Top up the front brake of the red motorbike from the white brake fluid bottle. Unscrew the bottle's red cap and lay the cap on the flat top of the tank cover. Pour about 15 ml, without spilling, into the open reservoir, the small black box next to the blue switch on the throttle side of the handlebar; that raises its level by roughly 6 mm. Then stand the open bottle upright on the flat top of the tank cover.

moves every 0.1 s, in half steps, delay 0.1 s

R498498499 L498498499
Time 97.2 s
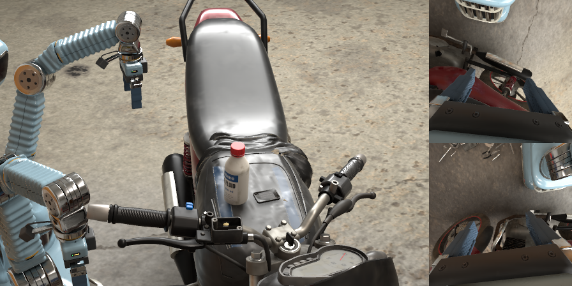C536 R427785519500600500469500595094e379760573 L441785701500600500470500595094e371765698

R501494507498498499500 L499502488496502500500
R504490515496494500495 L497510472489506499500
R511484534491486500500 L497524441478512496500
R521478550486478502500 L497538408464518492500
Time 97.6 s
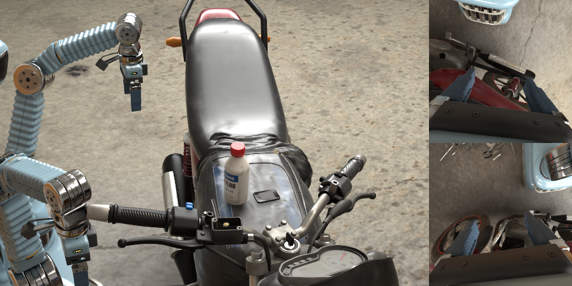C536 R428784522500600497466502594089e378760575 L441788696500600493473507596094e369765699

R531468567479468501500 L497548373448524489500
R541462579472458503495 L497550346436528486500
R548460582468450503500e487502533 L497544331429532482500
R551460579465446504500 L497534326425532476500
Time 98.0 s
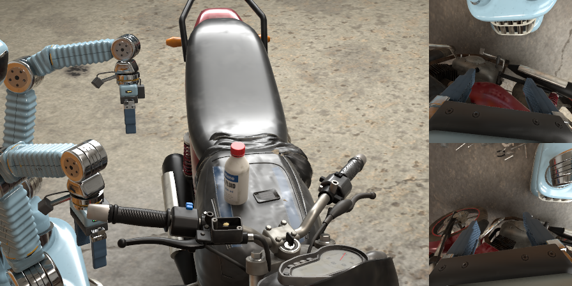C536 R435779534500599483446515583084e375760579 L441797672504592462489538592094e363764700

R555460572463444503500 L500518330422530473500
R557462566463444503496 L500504339420528467500
R562464562463444503500 L500490352420524463500
R564466556463444503500e508500511 L502480368421520461500
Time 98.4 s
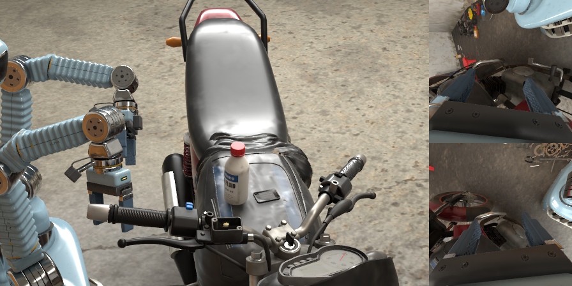C536 R446772548508591460420530552080e374761583 L441800640506561421517578561094e358764700

R565464550463442503500e510500511 L504470387422514459500
R567466546463442503496 L507464404423510457500
R569468545463442503500 L507460424422504455500
R573468543463444503500 L508458444422498455500
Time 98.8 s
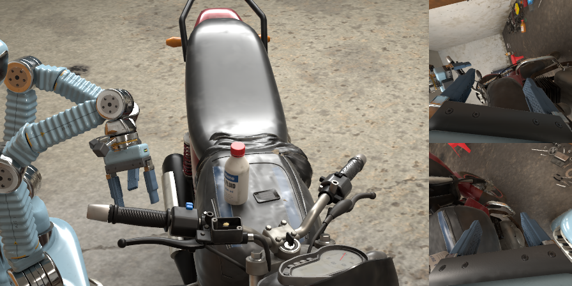C536 R461765559527578444406535504076e377760585 L442794617507506400547588508094e366765700

R574468541463442503500 L509460462420494454500
R575470537463442503496 L513466482421488457500
R576470535462442502500 L513474501420482458500
R579470534462442502500 L511482518421478461500
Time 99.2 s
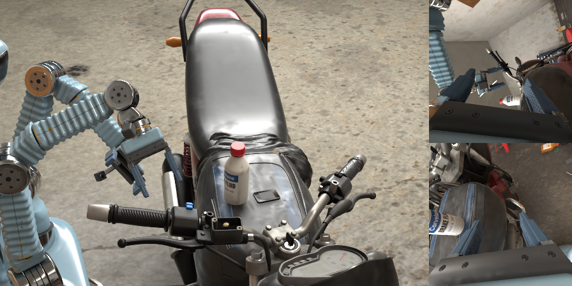C536 R474760566545566440411529465072e379760583 L443789612506460409568569474094e379767699

R580470533463442503500 L513494535422474464500
R580472531463442503500 L514510546420472467500e637584491
R576474527466446502500 L514528560420468472500e644618512
R568478525469452501500 L515546571419466475500e645658534
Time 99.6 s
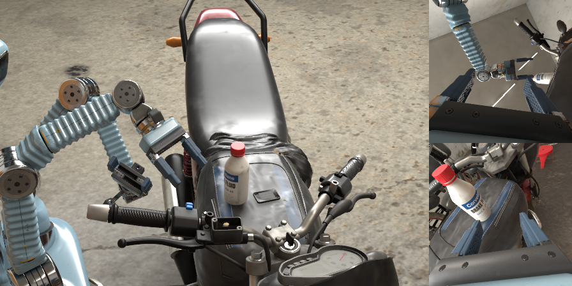C536 R489755572566553447431513429072e384760579 L446789618505419442586533461094e402778696

R552482520476462500500 L516556576423466480500e631690550
R536486512482474500500 L515560571432468484500e603704548
R519490507489486499500 L511552558448474489500e567676536
L507540543463482494500e537630520
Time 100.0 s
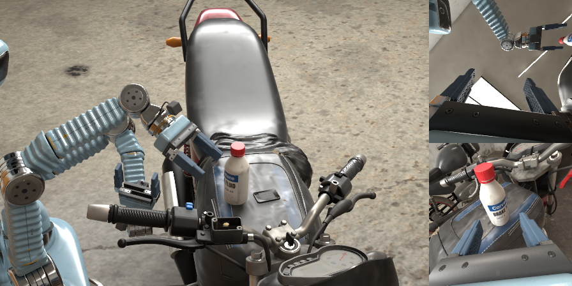C536 R499752576577546456450500414072e388760574 L449800632502401487596505473094e427812704

L502524523479490497500e518578508
hold
L499500502
hold
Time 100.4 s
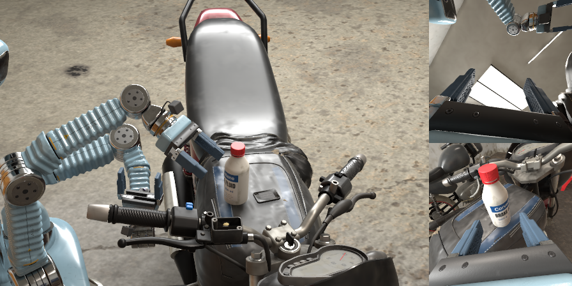C536 R500752576578545456451500413072e388760573 L450804636500400500598500479094e432830707

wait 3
R497494501 L496496498
R496494500 L496494498
hold
hold
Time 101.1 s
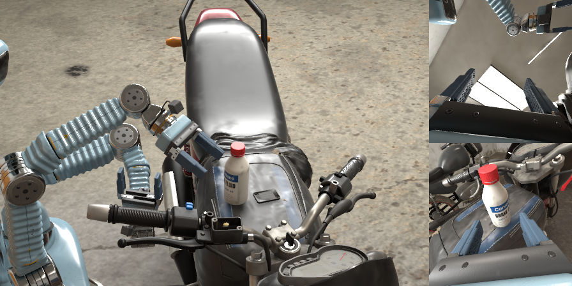C536 R499752576577545456451500413072e388760573 L450804636500400500598500479094e432829707

hold
R498496499e499498506 L497496501
R498486499e499490506 L497488501e500492500
R497472501e500476504 L497472501e501478498
R497456501e502462501 L498456499e501462498
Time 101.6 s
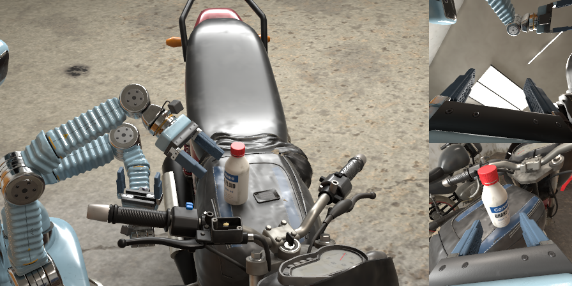C536 R499751576577545456451500413072e388759574 L450803636500400500598500478094e432829707

R497442501e505454503 L498442499e500450500
R497438501e505452503 L500440500e500448500
R497444501e504452502 L499444502e500450500
R497450501e500452500 L499450502e500454500
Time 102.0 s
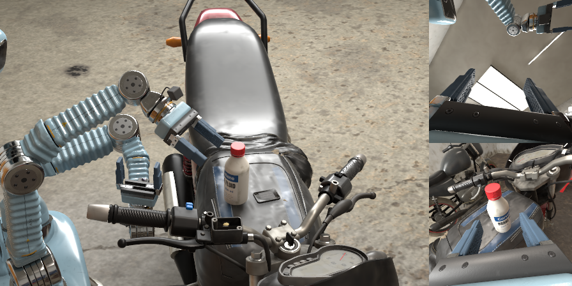C536 R499741576577545456451500413072e388751574 L450794636500400500598500479094e431820707

R498450499e500452500 L497450501e500454500
R498450499e500452500 L498452499e501456498
R497450501e500452500 L498452499e501454498
R497458501e496452498 L498458499e504460497
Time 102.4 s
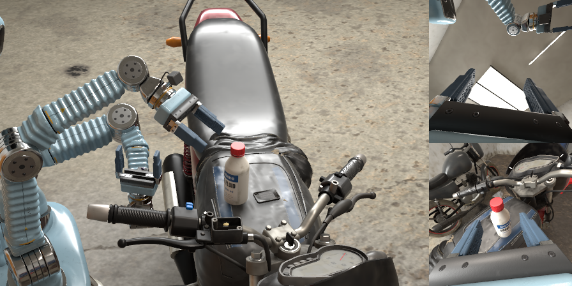C536 R499732576577545456451500413072e388742574 L450784636500400500598500479094e431810707

R497472501e495462497 L497472501e504472497
Re496482498
hold
hold
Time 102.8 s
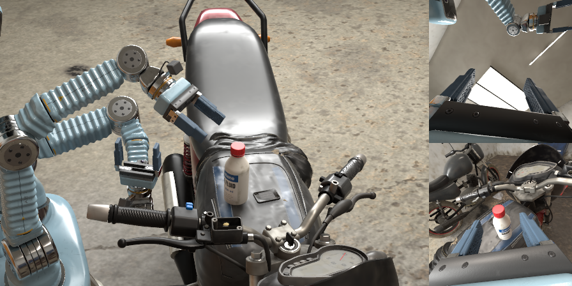C536 R499727576577545456451500413072e388735574 L450779636500400500598500478094e432804707

hold
hold
R506498496500500500491
R515502492500500500484
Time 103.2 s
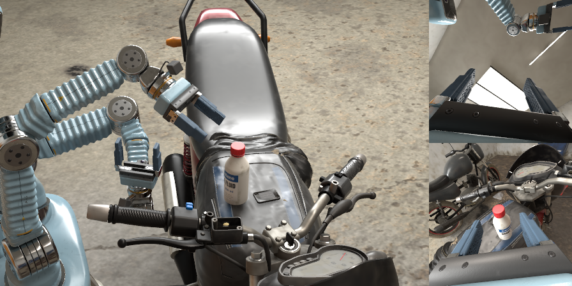C536 R500727576577545456451500413072e388735574 L450779636500400500598500479094e432804707

R532508484
R543512478501498498495
R547514475
R543514478
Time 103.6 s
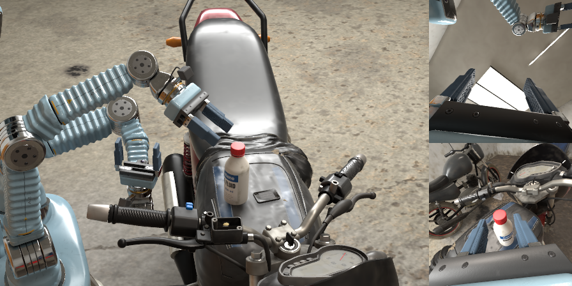C536 R507729573578545456451500413051e391735574 L450779636500400500598500479094e432804707

R537514482500500500500
R529512485
R518508489
R511504492500498500497
